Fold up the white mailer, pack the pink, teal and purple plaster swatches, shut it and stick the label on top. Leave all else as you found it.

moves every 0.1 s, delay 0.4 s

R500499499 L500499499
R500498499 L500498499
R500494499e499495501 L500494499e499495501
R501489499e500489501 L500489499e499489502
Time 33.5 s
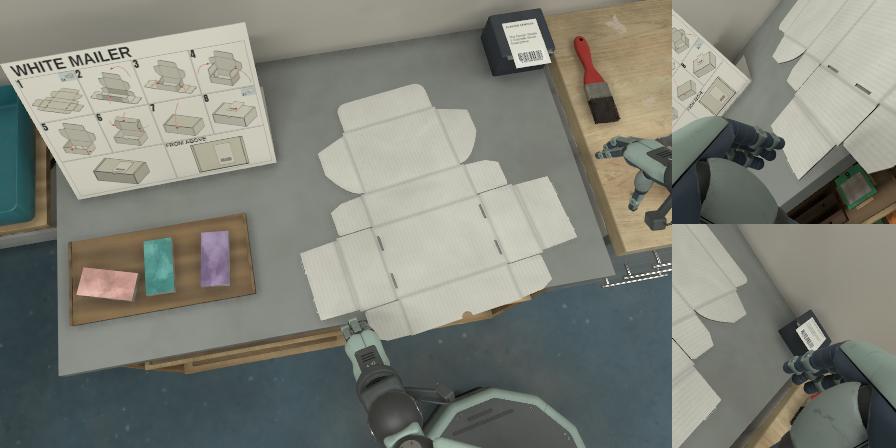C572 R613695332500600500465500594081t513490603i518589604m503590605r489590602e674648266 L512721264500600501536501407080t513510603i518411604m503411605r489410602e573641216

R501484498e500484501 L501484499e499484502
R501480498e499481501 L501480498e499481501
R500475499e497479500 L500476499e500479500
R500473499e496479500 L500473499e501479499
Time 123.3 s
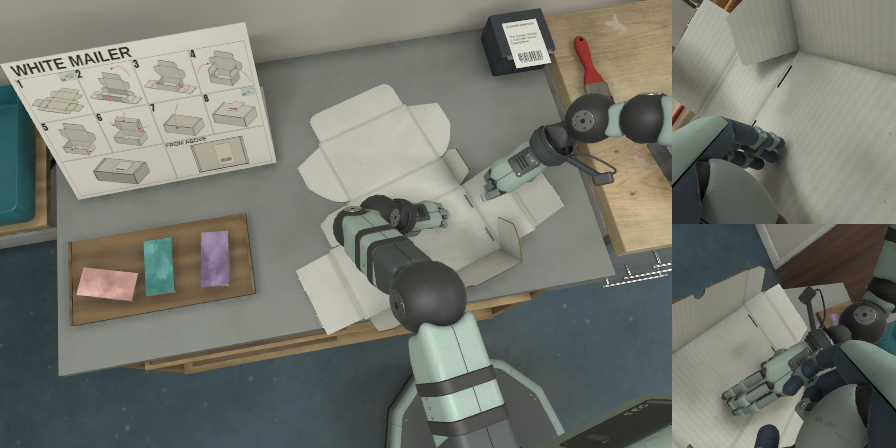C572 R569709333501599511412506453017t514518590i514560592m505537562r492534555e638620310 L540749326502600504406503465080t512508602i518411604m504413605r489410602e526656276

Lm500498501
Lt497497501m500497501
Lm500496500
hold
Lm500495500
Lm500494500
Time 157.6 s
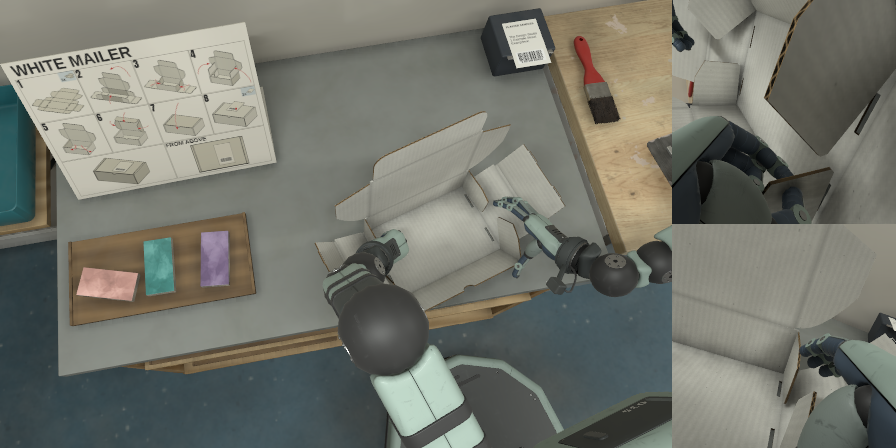C572 R576735318440580503479480596081t513471592i518608592m503608593r489608589e665670319 L518742315472590532412489453000t514470591i516458591m506462550r491464547e511633263

R495499513
R498501505500501499500t497500500
hold
R499502501t495500500
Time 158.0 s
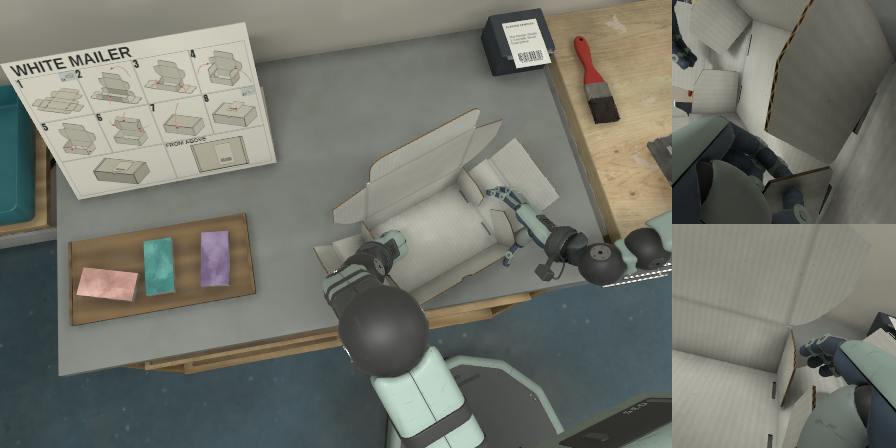C572 R573735325440580503481482596081t514471591i518608592m503608593r489608589e663664320 L518742315471590532412489453000t514470591i516458591m506462551r491464547e511633263

Rt495501500 L501504498
L501506498
Rt495501501 L501508498
Rt494502501 L500509499
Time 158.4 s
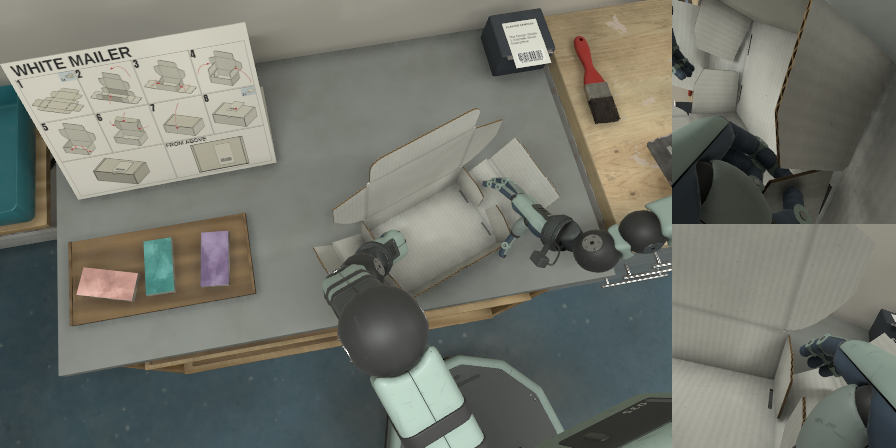C572 R572734328441581501481485597081t515470591i518608592m503608593r489608589e663662320 L518742315471590532413489453000t514470591i516458591m506462551r491464547e511633263

R499502502501499500500 L500509500
R496502505501498500500
R494502508502497500500 L499507500
R494503509502496499500t494502501
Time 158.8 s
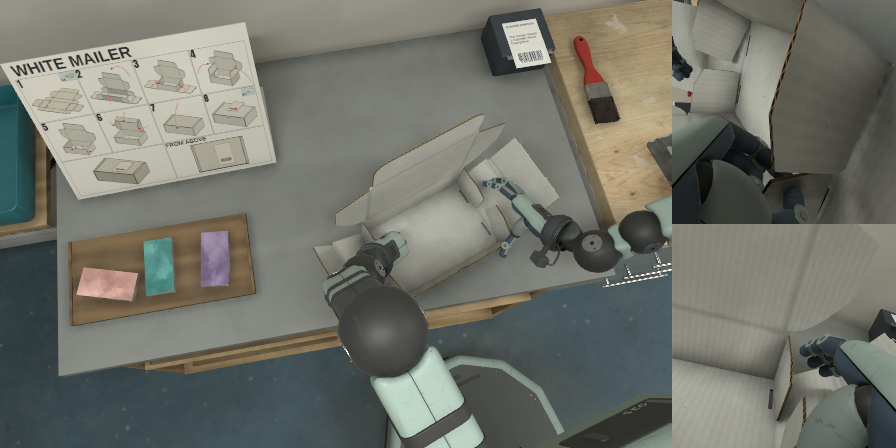C572 R572734328441581501481485597081t514470591i518608592m503608593r489608589e662662320 L518743314471590532412489453000t514470591i516459591m506462550r491464547e511634263

R495504508501497499500
hold
Rt494502502
Rt494502502 Lt506476485i505517481
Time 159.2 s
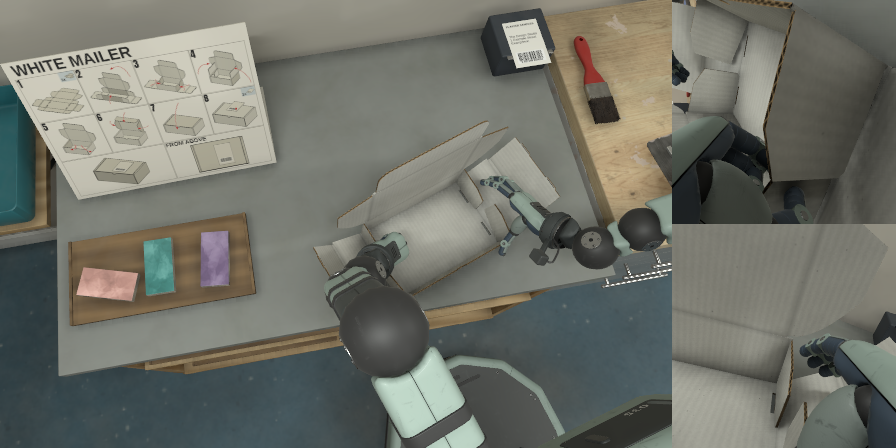C572 R570734329441581500479484597081t514470591i518608592m503608593r489608589e662661321 L518744314471590532413489453000t515470591i516459591m506462550r491464547e511634263

Lt504476482i505517485
R498501502500498500500t497502501
R496503503497495499500
R495503504495492499500
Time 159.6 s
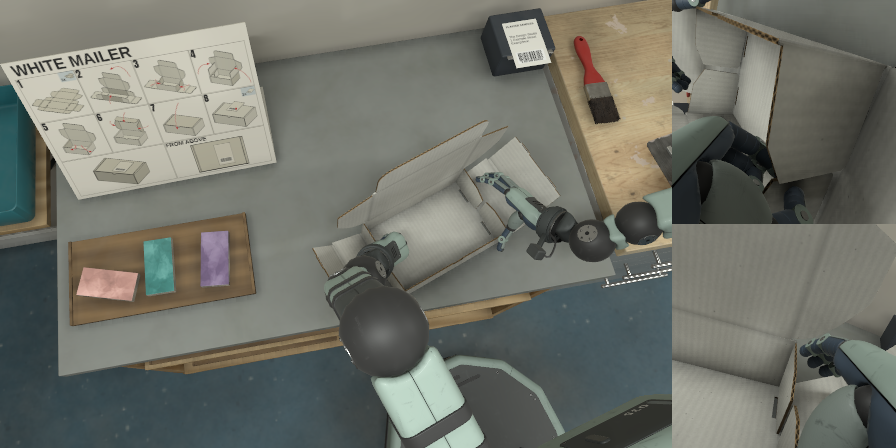C572 R569734330442581498476485596081t511471591i518608592m503608593r489608589e661661321 L518744314471590532413489453000t515470591i516459591m506462550r491464547e511634263

R494502503495491499500t499501500
R495503502495493498500t501501500
R496505500492496497500
R497507499489498495500t502501501
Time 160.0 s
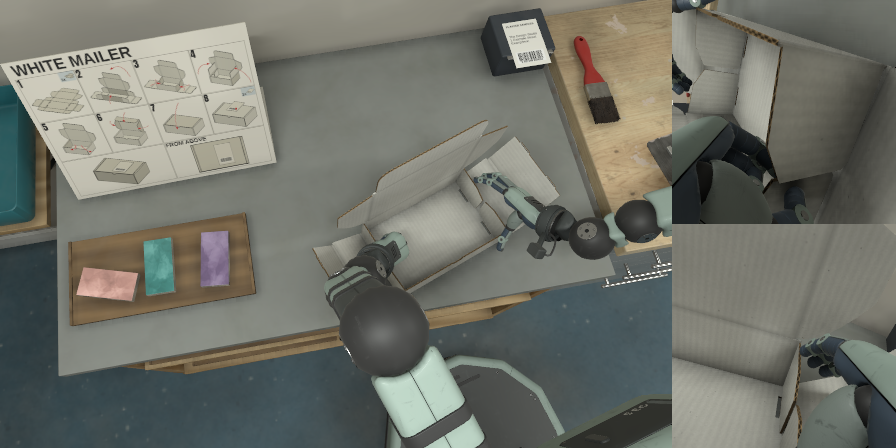C572 R569735331442581494473487595081t510471592i518608592m503608593r489608589e661660321 L518744314471590532413489453000t515471592i516459591m506462550r491464547e511634263

R497510498488499494500t502501501m500494505
R497511499488499495500t503500501m498492507
R497508499m498491507
Ri499499500m502496502r500498502
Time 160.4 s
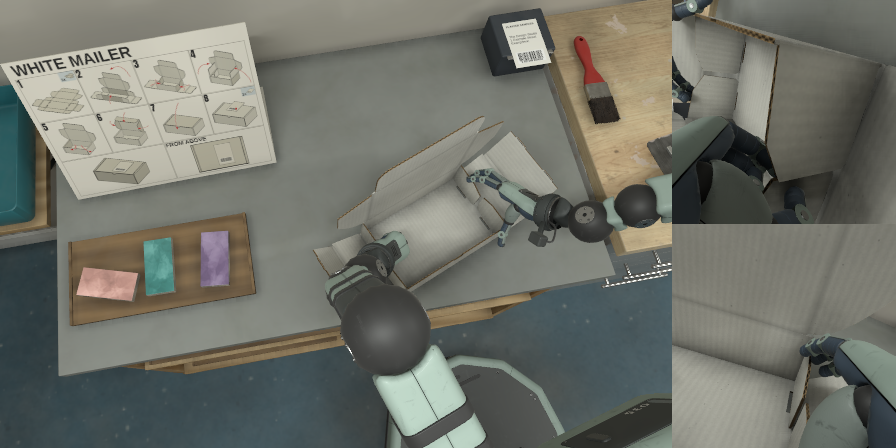C572 R568735332445582483464495593081t510472591i518608592m504613589r489608589e661657321 L519744314471590532413489453000t515471592i516459591m506462550r491464547e511634263

Rt500505503i498497502r500495504
R498503498
L498506499
L499504500
